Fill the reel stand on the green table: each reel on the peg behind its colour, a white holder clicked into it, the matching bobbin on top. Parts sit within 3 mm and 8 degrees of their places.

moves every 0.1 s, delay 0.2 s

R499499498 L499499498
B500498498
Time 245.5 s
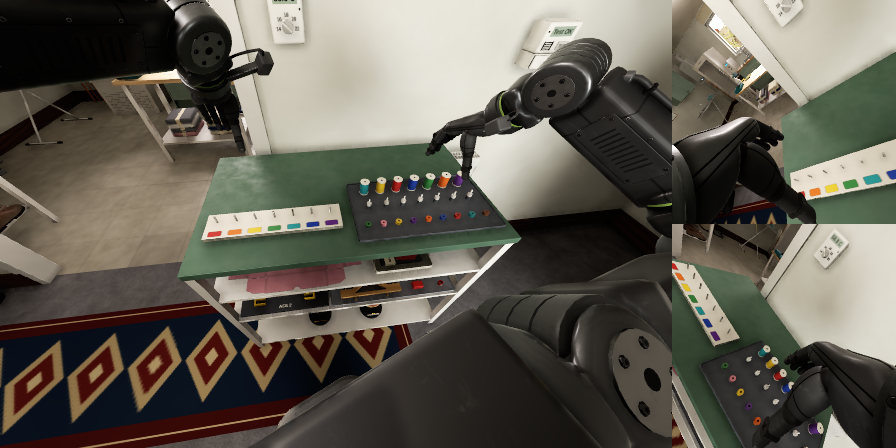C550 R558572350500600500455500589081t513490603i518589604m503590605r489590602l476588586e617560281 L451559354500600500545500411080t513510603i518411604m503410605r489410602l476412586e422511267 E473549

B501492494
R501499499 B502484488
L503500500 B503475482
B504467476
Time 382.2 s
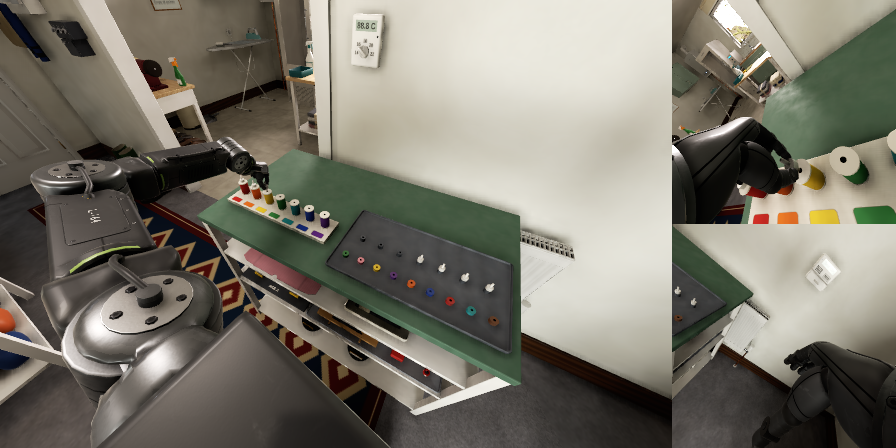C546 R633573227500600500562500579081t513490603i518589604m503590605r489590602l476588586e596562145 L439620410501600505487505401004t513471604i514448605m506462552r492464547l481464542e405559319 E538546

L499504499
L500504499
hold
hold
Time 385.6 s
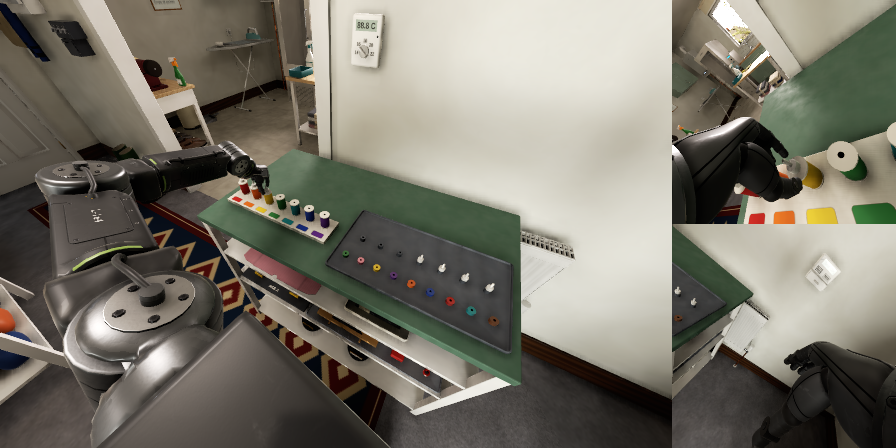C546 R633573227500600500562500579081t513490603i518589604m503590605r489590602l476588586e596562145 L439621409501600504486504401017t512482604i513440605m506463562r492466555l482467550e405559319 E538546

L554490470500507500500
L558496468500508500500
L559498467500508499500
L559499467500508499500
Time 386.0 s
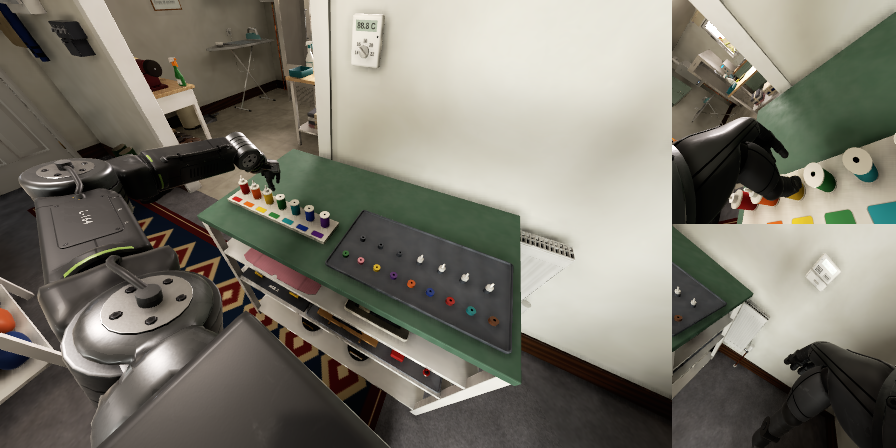C546 R633573227500600500562500579081t513490603i518589604m503590605r489590602l476588586e596562145 L452614402501600505479505402016t512481604i513441605m506463562r492466555l482467550e404558317 E538546

L559500467499508499500
L559500467499507500500
L559500467499507500500
L559499467500507500500e523508520
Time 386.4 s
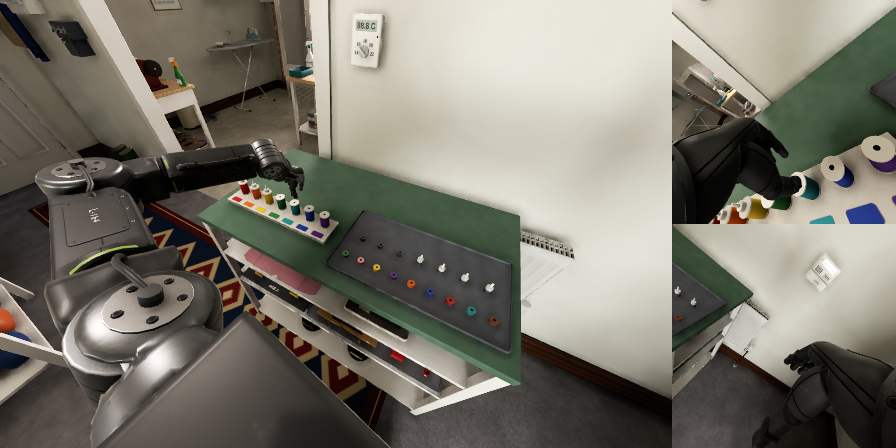C546 R633573227500600500562500579081t513490603i518589604m503590605r489590602l476588586e596562145 L470614392501600505471505404016t512481604i513441605m506463562r492466555l482467550e406559320 E538546

L559499467500508499500e527507521
L559499467500508499500
L559500467500508500500
L558500468500508500500
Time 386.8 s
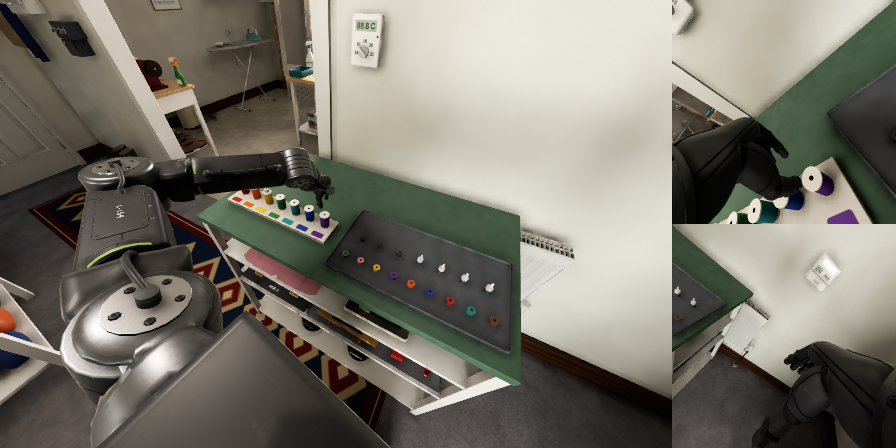C546 R633573227500600500562500579081t513490603i518589604m503590605r489590602l476588586e596562145 L493614380502600504462505408016t512481604i513441605m506463562r492466555l482467550e414562327 E538546

L559499468500508500500
L558499468500508499500
L558499467500507499500e548509518
L558499467500507499500e551507516
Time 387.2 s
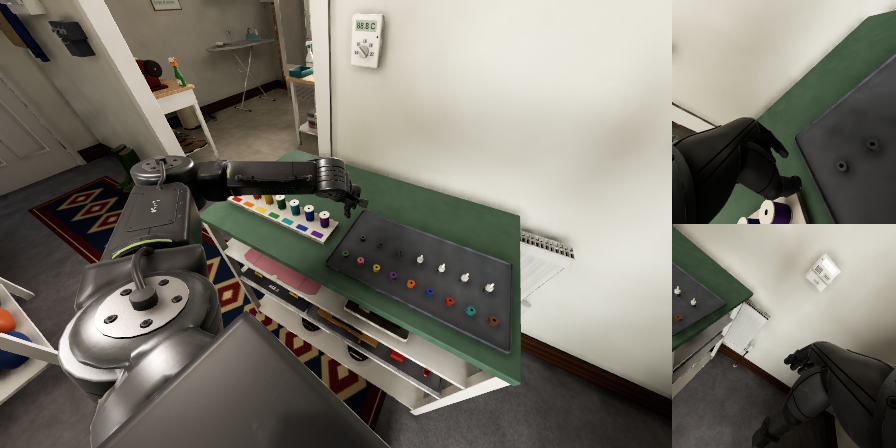C546 R633573227500600500562500579081t513490603i518589604m503590605r489590602l476588586e596562145 L514614369502600504453505412016t512481604i513441605m506463562r492466555l482467550e426566334 E538546

L558499467500508500500e555502514
L559500467499508500500e558493512
L558501467500508500500e558482510
L558503468500507499500e560480506
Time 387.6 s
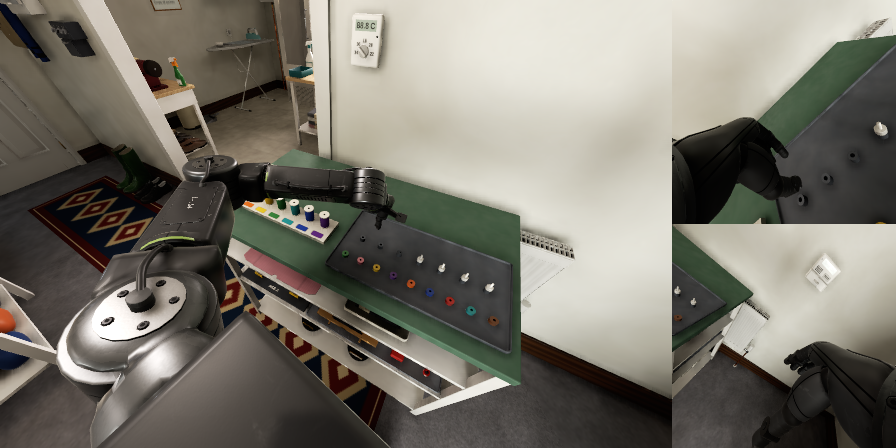C546 R633573227500600500562500579081t513490603i518589604m503590605r489590602l476588586e596562145 L534614357503600504446505416016t512481604i513441605m506463562r492466555l482467550e444569340 E538546

L550511472500507499500
L538523479500507499500
L522532487500506500500
L509533494500505499500
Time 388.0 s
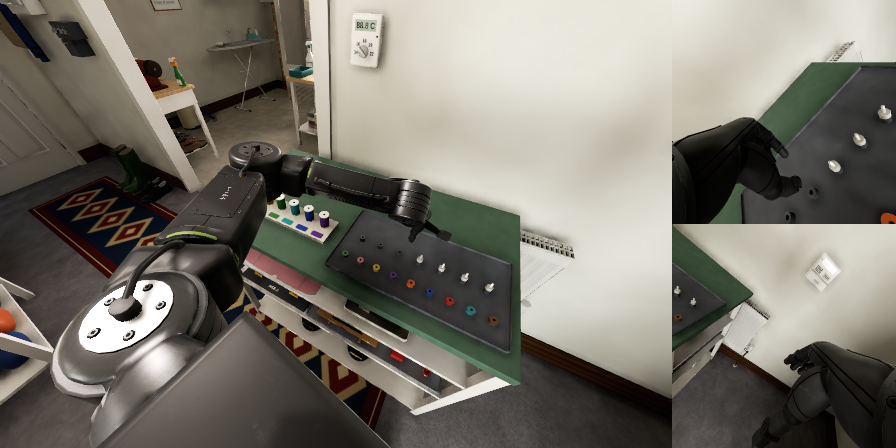C546 R633573227500600500562500579081t513490603i518589604m503590605r489590602l476588586e596562145 L554615346503600504439504421016t512481604i513441605m506463562r492466555l482467550e464563342 E538546

L501526498
L498514499500502499500
L498505500
hold
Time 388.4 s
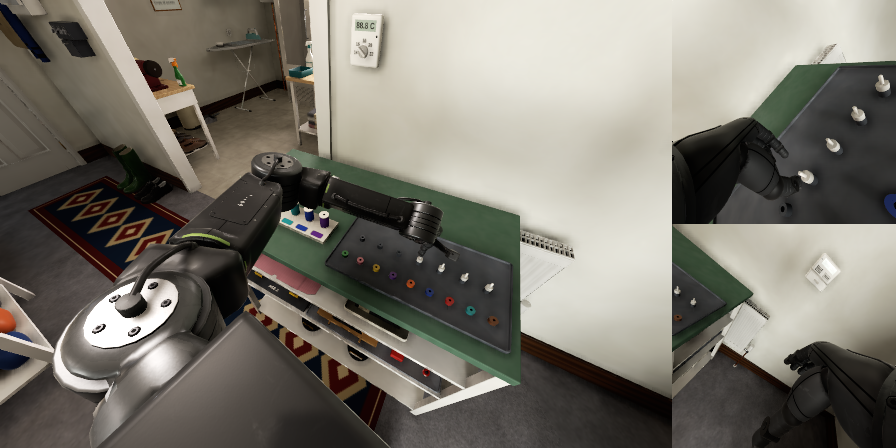C546 R632573227500600500562500579081t513490603i518589604m503590605r489590602l476588586e596562145 L560626343503600503434504425016t512481604i513441605m506463562r492466555l482467550e470569341 E538546

L499500500
hold
hold
hold
L498499501
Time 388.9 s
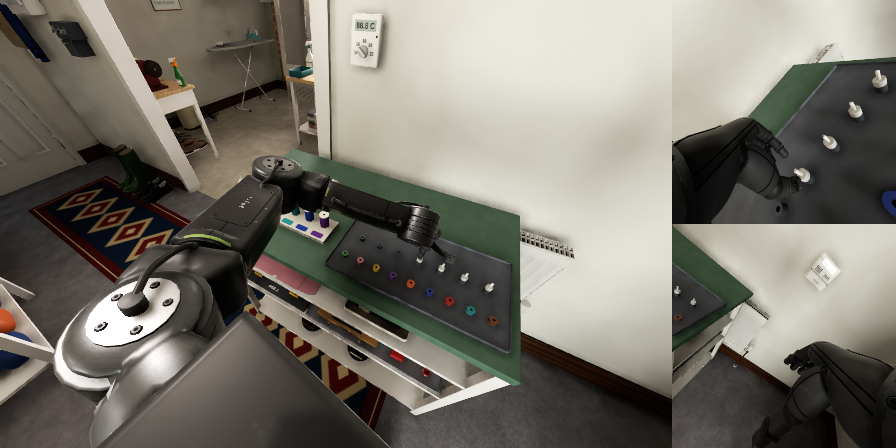C546 R633573227500600500562500579081t513490603i518589604m503590605r489590602l476588586e596562145 L560627343503600503433505426016t512481604i513441605m506463562r492466555l482467550e470570341 E538546

hold
hold
L498499500
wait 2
L498508499
L498517499
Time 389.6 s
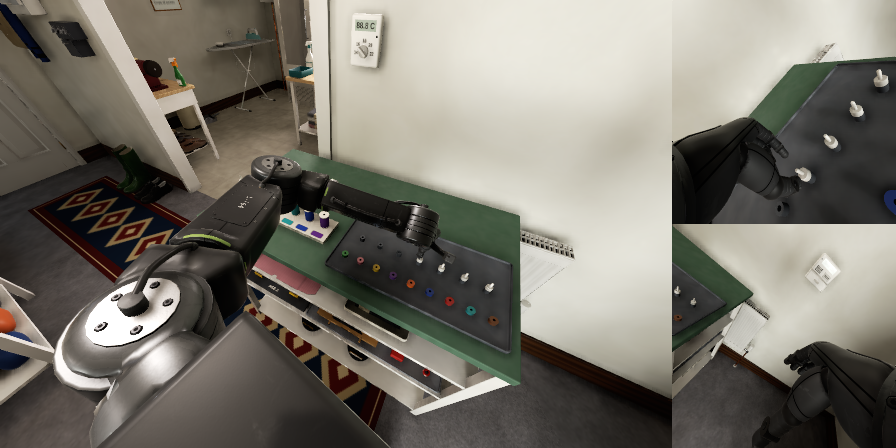C546 R633573227500600500562500579081t513490603i518589604m503590605r489590602l476588586e596562145 L560627343503600503433505426016t512481604i513441605m506463562r492466555l482467550e469570341 E538546

L498522499e504508498
L499520500
L499513500
hold
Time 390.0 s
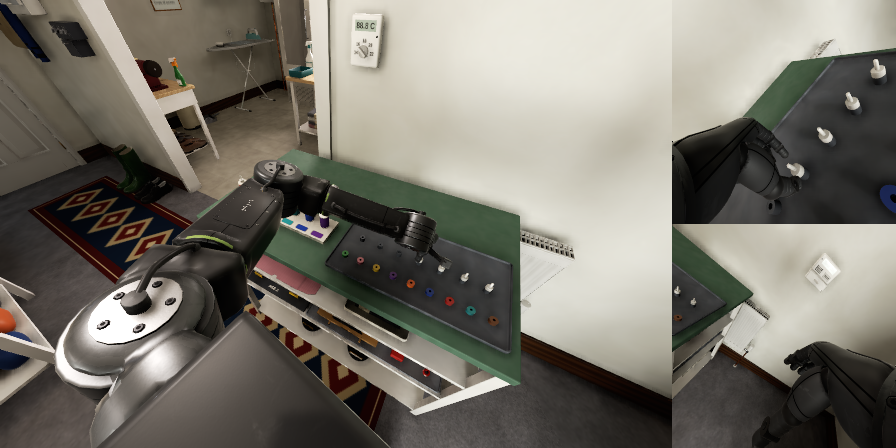C546 R633573227500600500562500579081t513490603i518589604m503590605r489590602l476588586e596562145 L560633343503600503433505426016t512481604i513441605m506463562r492466555l482467550e470572341 E538546

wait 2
Lt500498500i500503500
Lt500496500i500505500
Lt500496500
Lt500495500i500505500
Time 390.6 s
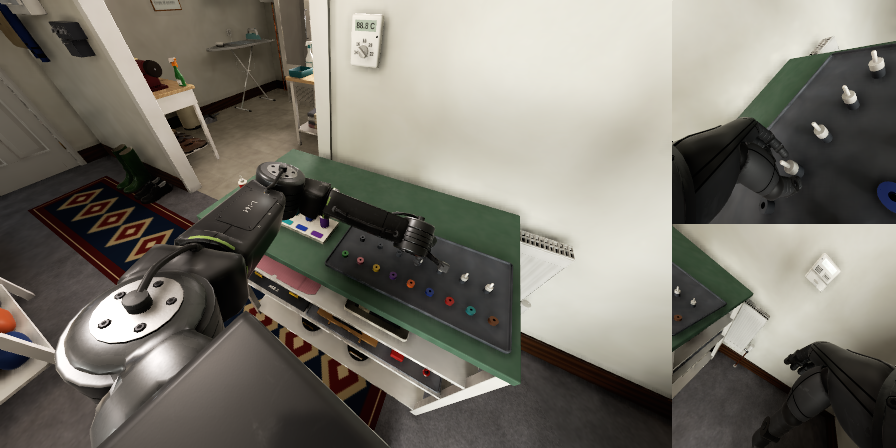C546 R633573227500600500562500579081t513490603i518589604m503590605r489590602l476588586e596562145 L560635343503600503433505426016t512481604i513441605m506463562r492466555l482467550e470573340 E538546

Lt500496500i500505500
Lt500496500i500505500
Lt500496500i501505500
Lt500499500i500502500
